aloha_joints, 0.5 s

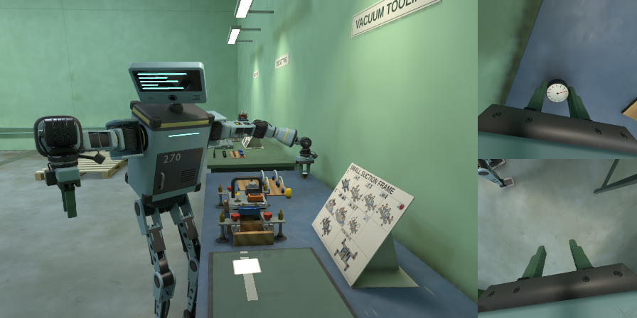R joints 120 60 -87 51 86 -103 85, 522 -607 233, -1 0 -100, 100 -8 0, 46. L joints 92 88 -97 47 -72 71 -66, 279 806 27, 1 -1 -100, -38 -92 0, 39. Torso joints 461. Base. Camera 1396 -797 529, -72 66 -20, 68 73 -1
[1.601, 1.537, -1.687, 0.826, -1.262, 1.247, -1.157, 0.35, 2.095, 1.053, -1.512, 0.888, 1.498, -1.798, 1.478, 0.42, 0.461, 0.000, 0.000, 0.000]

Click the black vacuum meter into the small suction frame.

[1.665, 1.600, -1.602, 1.036, -1.406, 1.326, -0.979, 0.26, 2.094, 1.051, -1.512, 0.885, 1.497, -1.797, 1.476, 0.42, 0.461, 0.000, 0.000, 0.000]
